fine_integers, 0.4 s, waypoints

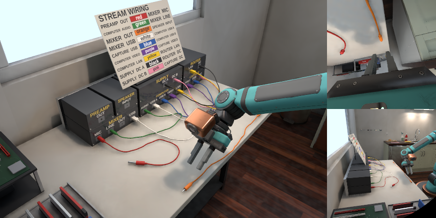R 518 155 82, 2 76 -65, -100 2 0, 26. Camera 201 656 677, 56 -62 -56, -74 -67 0
51760,15543,8194,-16865,17164,7770,2555

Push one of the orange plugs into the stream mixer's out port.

51418,17404,7394,-16975,17049,7931,2555
